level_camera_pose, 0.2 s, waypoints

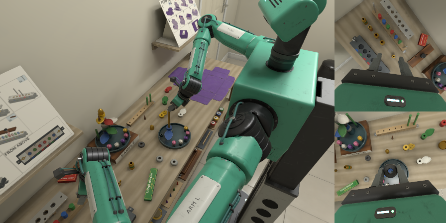R 24 747 853, -43 87 26, 51 0 86, 38. L -307 720 354, -42 90 -8, -19 -1 98, 51. Base. Camera 975, 0 67 74, 100 0 0
R506687463457587526551500586038 L423680338458590492481499598051 B500500500

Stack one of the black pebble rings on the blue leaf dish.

R502689464457587525550500586028 L423680339458590492481499598051 B500499500
